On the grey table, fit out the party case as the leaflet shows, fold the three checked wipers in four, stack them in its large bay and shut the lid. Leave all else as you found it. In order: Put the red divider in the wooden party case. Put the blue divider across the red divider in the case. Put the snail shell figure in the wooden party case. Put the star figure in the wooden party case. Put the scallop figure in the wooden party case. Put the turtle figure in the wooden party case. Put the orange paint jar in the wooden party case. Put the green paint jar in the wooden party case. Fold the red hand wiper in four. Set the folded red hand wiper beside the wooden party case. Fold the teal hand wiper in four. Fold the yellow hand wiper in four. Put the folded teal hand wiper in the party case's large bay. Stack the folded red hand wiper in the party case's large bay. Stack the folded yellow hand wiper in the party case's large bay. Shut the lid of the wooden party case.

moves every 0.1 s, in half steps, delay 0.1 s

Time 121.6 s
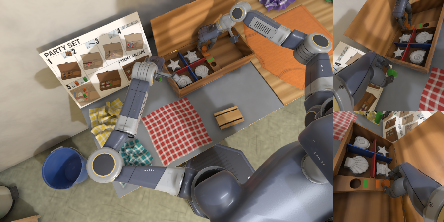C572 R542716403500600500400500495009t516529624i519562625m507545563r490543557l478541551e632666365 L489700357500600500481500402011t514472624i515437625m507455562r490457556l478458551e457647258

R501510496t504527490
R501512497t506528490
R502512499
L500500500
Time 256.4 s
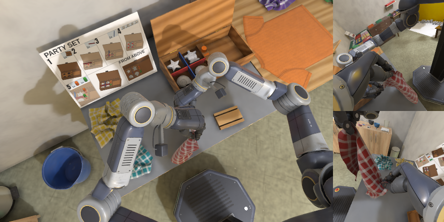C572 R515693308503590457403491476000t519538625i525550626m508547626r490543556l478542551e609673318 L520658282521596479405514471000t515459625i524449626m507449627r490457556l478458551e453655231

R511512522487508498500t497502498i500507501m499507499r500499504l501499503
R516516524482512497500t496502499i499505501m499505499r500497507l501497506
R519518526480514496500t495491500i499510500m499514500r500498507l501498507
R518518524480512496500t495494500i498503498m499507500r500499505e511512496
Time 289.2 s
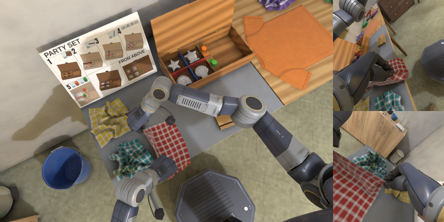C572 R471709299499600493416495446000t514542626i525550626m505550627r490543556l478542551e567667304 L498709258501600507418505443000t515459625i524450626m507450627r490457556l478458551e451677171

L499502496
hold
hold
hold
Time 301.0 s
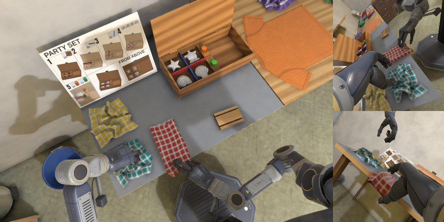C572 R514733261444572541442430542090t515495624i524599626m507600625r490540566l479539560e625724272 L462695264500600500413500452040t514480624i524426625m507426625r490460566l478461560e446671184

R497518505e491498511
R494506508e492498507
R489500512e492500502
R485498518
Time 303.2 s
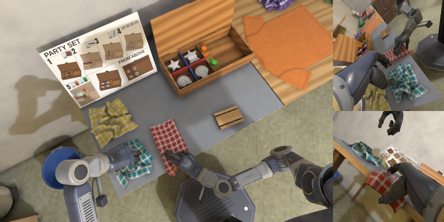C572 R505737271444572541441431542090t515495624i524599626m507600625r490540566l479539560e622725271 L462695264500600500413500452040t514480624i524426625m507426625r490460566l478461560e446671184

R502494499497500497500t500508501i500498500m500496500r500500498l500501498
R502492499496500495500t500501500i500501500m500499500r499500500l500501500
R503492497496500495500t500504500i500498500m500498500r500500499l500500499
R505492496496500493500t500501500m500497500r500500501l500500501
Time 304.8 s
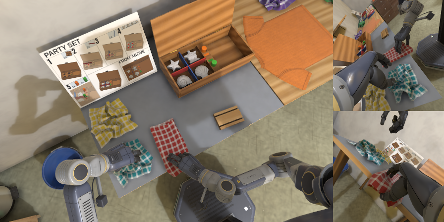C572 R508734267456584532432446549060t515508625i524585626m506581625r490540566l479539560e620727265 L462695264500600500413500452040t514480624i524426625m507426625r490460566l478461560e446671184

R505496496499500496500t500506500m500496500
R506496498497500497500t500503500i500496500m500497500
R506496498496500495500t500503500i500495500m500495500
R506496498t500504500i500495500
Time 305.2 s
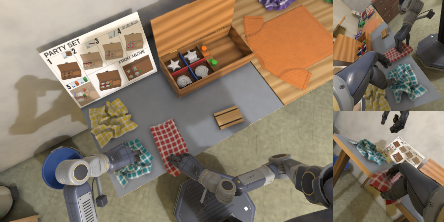C572 R508734267458586530431448550051t515513625i524581626m506577625r490540566l479539560e620727264 L462695264500600500413500452040t514480624i524426625m507426625r490460566l478461560e446671184

R505496496497500497500i500495500
Rt500505500
Rt500502499i500497499m500498499
Rt500508499i500495499m500494499r500500498l500500498
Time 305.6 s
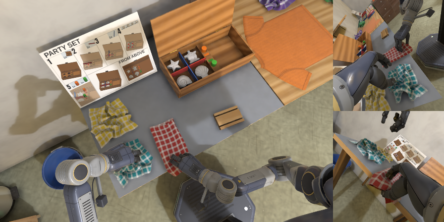C572 R509733267461587529429451551042t515517625i524574626m506574625r490540566l479539560e619728262 L462695264500600500413500452040t514480624i524426625m507426625r490460566l478461560e446671184

Rt500501500i500501500m500501500r500499500l500499500
Ri500502500
Rr500500501l500500501
Rt500499500
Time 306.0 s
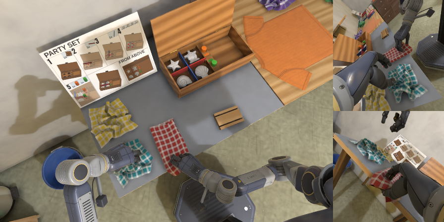C572 R509733267461587529429451551039t515520625i524574625m506574625r490540566l478539560e619728262 L462695264500600500413500452040t514480624i524426625m507426625r490460566l478461560e446671184

hold
R504496494501500502500
R507492489503500503500
R509488489
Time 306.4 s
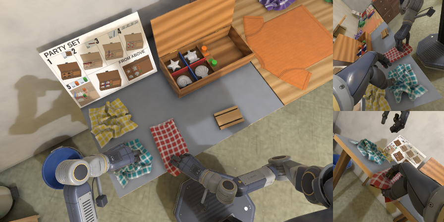C572 R509733266460587529430451551039t515520625i524574625m506574625r490540566l478539560e619728262 L462695264500600500413500452040t514480624i524426625m507426625r490460566l478461560e446671184

R509486489503500503500
R508486491
R505486496503500503500
R502486499501500504500
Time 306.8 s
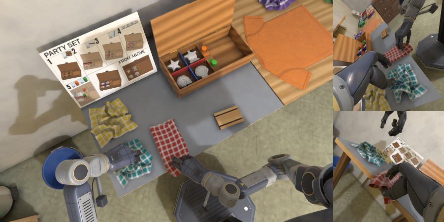C572 R511730264458586531431448550039t515520624i524574625m506574625r490540566l478539560e619727263 L462695264500600500413500452040t514480624i524426625m507426625r490460566l478461560e446671184

R501486502
R500492506499500498500e499504477
R497500509499500496500
R495506510497500497500
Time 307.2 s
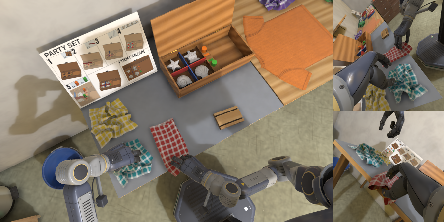C572 R510728265458586531431448550039t515520624i524574625m506574625r490540566l478539560e619728261 L462695264500600500413500452040t514480624i524426625m507426625r490460566l478461560e446671184

R496508508497500497500
R499504509
R498500507497500499500
R499500503497500499500
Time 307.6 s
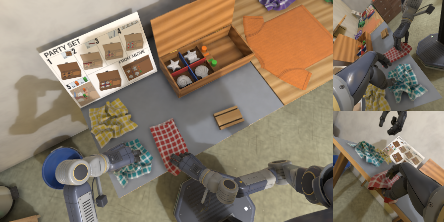C572 R509729267460587529430451551039t515520624i524574625m506574625r490540566l478539560e619729258 L462695264500600500413500452040t514480624i524426625m507426625r490460566l478461560e446671184

hold
hold
hold
R504500499t500502500m500499500
R506500498499500498500t500507499i500498500m500497500r500500499l501500499
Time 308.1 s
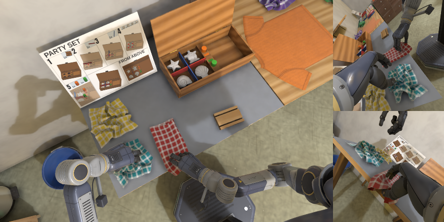C572 R509729267461587528429452552039t515520624i524574625m506574625r490540566l478539560e618729256 L462695264500600500413500452040t514480624i524426625m507426625r490460566l478461560e446671184

R508500498t500505500i500496500m500495500r499500500l501500500
R507500496t500504500m500495500r499500500
R507502496t500503500i500496500m500495500r500500501
Rt500504500i500496500m500495500
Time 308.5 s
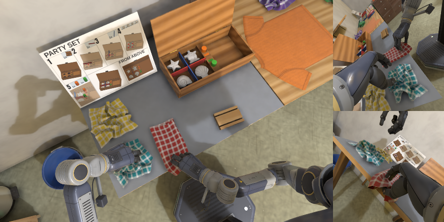C572 R509730267461588528429452552029t515525624i524570625m506569625r490540566l479539560e618729257 L462695264500600500413500452040t514480624i524426625m507426625r490460566l478461560e446671184

R505502496499500498500i500496500m500496500
R507502496t500504500i500496500m500495500
R507502496t500504500i500496500
R506502498t500504500i500496500m500495500
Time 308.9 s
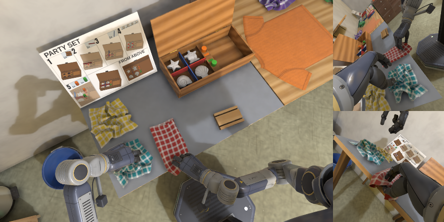C572 R510730266462588528428453552019t515530624i524565625m506563625r490540567l479539560e619729258 L462695264500600500413500452040t514480624i524426625m507426625r490460566l478461560e446671184

R506502498t500504500i500496500
R507502496497500499500t500504500i500496500m500495500
R507502496t499504500i500496500
R507502496t499504500i500496500m500495500
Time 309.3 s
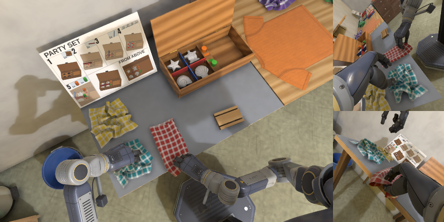C572 R511731265463589527428454552008t515535624i524560625m506557625r490540567l479539560e619728260 L462695264500600500413500452040t514480624i524426625m507426625r490460566l478461560e446671184

Rt500504500i500496500m500495500
R506502498t500504500i500495500m500495500
R503502497499500498500t500505500i500495500m500495500
R504500499t500505500i500495500m500494500
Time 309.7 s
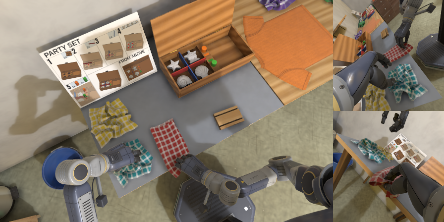C572 R512732265463589527428454552001t515538625i524555625m507553626r490540567l479539560e620728262 L462695264500600500413500452040t514480624i524426625m507426625r490460566l478461560e446671184

Rt500507500i500494500m500494499
R502498499t500508499i500494499
Rt500506498i499497499
Rt500512496i498495498m499492496r500500498l500500499
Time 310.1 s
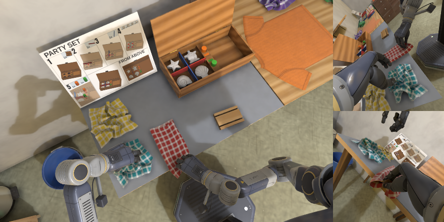C572 R512732265464589527428455552000t515539626i525551626m507552628r490540567l479539560e619728261 L462695264500600500413500452040t514480624i524426625m507426625r490460566l478461560e446671184

Rt501517494i497493498m498489495r500500497l500500497
Rt502521493i498492497m498488494r500500497l501500497
Rr500500497
Ri498492497r500500497l501501497
Rr500500497
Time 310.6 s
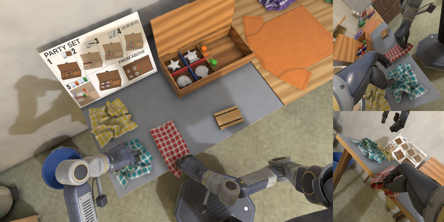C572 R512732265464589527428455552000t515538626i524551626m509551627r490540563l479539557e619728261 L462695264500600500413500452040t514480624i524426625m507426625r490460566l478461560e446671184

Rr500500497l500500498
R504492499r500500497l500500498
R502484499l500500498
R501476502r500501498l500501498
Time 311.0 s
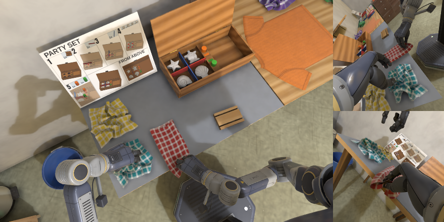C572 R512731265464589527428455552000t516538626i524551626m509551627r490540559l479540554e619728260 L462695264500600500413500452040t514480624i524426625m507426625r490460566l478461560e446671184

R501470504498500501500r500501498
R500468506496500501500l500501499
R499466509494500502500r499501499l500501499
R497468509
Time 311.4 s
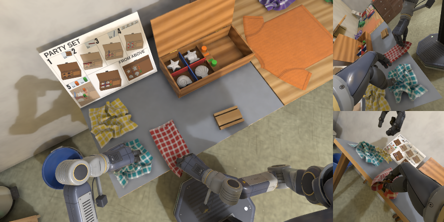C572 R512725266464590525428456553000t516538626i524551626m509551628r490541557l479541552e617730252 L462695264500600500413500452040t514480624i524426625m507426625r490460566l478461560e446671184

R497468509496502501500r500502499e472496400
R499468509496502501500e466490419
R497466511495500504500
R497468509495500504500
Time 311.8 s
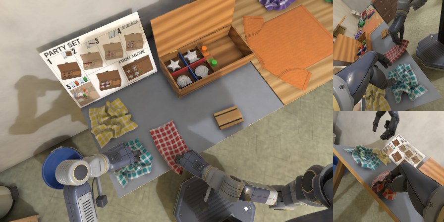C572 R511718268463590522428457555000t516538626i524551626m509551628r490542556l478541551e611729231 L462695264500600500413500452040t514480624i524426625m507426625r490460566l478461560e446671184

R499468511496502501500
R499472509496500501500
R498474507496500501500
R499480504
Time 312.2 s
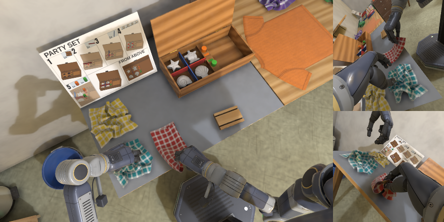C572 R509711270462591519429459557000t516538626i524551626m509551628r490543556l478541551e601725219 L462695264500600500413500452040t514480624i524426625m507426625r490460566l478461560e446671184

R501486504498500501500
R503492501
hold
hold
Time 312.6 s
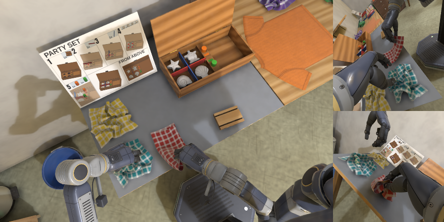C572 R509709271462591517429459557000t516538626i524551626m509551628r490543556l478541551e598724217 L462695264500600500413500452040t514480624i524426625m507426625r490460566l478461560e446671184

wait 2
R502496499 L504496499
R502488499e498488501 L504486499e499486503
R502474499e501474502 L502474499e499472503
R504462499e501462502 L502462499e499460503
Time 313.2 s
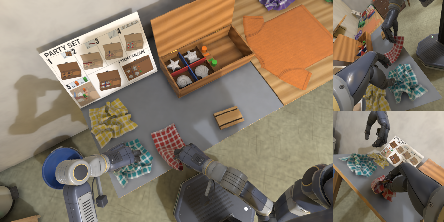C572 R509708271462591517429459557000t516538626i524551626m509551628r490543556l478541551e598723217 L462694264500600500412500452040t514480624i524426625m507426625r490460566l478461560e446670184

R504454499e494456496 L504454499e499456503
R502448499e487452492 L504448499e497454505
R502452499e492454494 L502452499e499456504
R504454499e495456497 L502454499e499456504
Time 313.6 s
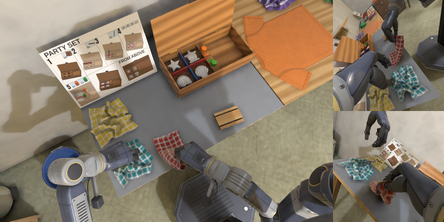C572 R509698271462591517429459558000t516538626i524551626m509551628r490543556l478541551e597714216 L462684264500600500412500452040t514480624i524426625m507426625r490460566l478461560e446661184

R504460499e501460502 L504458499e499458503
R502460499e500460500 L504458499e499460503
R502460499e498458501 L502458499e499460503
R502458499e497458499 L502458499e499458503
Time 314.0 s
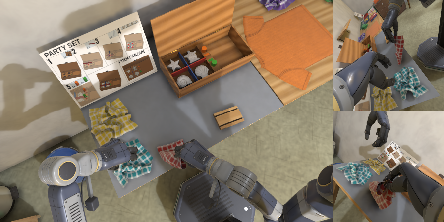C572 R509689271462591517429459557000t516538626i524551626m509551628r490543556l478541551e597704216 L462675264500600500412500452040t514480624i524426625m507426625r490460566l478461560e446651185

R504458499e500458500 L504458499e499458503
R504458499e498458501 L504458499e499458503
R504460499e500460500 L504460499e501460502
R502462499e501460502 L502460499e501462502
